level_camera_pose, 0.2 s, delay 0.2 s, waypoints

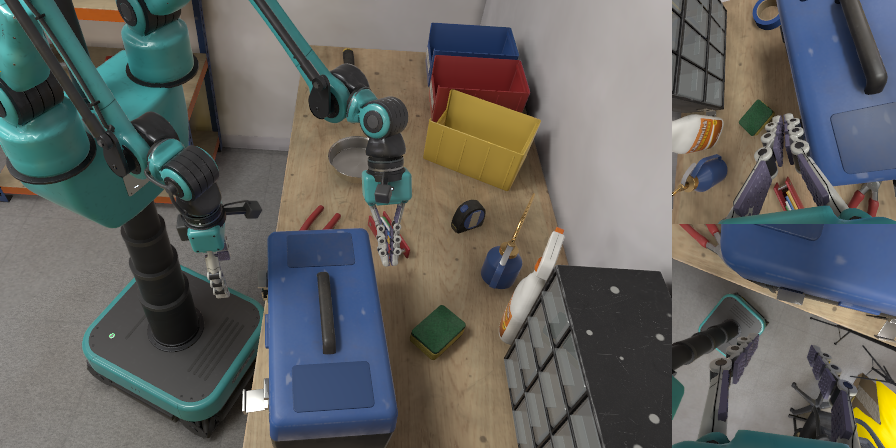R -176 857 619, 8 100 1, 10 0 -100, 74. L 134 829 646, 10 86 -49, -99 7 -9, 3. Camera 1046, 3 76 65, 100 -4 0
R456714405508600501510500400074 L533707411510586451401507491003

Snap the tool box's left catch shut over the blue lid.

R447700398508600501509501400115 L526685419511586451401507491082
